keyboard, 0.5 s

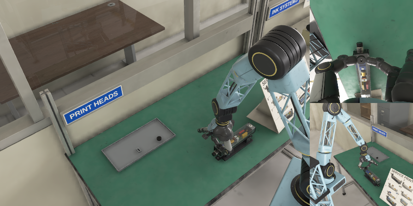R 205 1190 947, -1 100 3, -45 -3 89, 20, tips 0 -23 158, 30 124 157, 0 21 160, -30 125 157. Base. Camera 1279, -6 68 73, 100 8 0

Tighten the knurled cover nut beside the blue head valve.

> d1 f1 e13 x18 thumb 0 10 -8 index 0 -13 11 middle 0 -19 -14 ring 0 -11 9
